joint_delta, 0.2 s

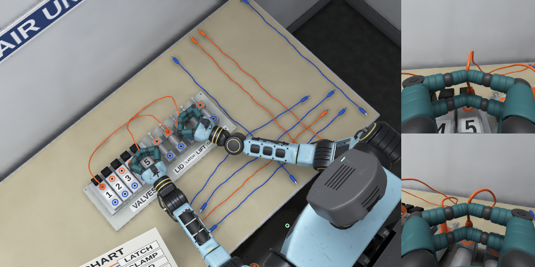R joints 13 -1 -27 69 63 15 33, 643 -40 102, 97 23 -1, 23 -97 0, 0, tips 19 -5 108, 19 6 108, -19 4 104, -19 -6 106. L joints 15 6 -18 69 8 8 90, 668 130 103, 97 -25 -2, -25 -97 -3, 0, tips 19 5 108, 19 -6 108, -19 -5 105, -19 4 105. Torso joints 811. Base. Camera 133 336 1703, 24 -22 -94, -77 -64 -4

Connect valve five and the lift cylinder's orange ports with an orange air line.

R488483524511505478469500t500513489i500481482m500489490r500513488 L499513496518495462495500t500489489i500518484m500512489r500488489 B500500500
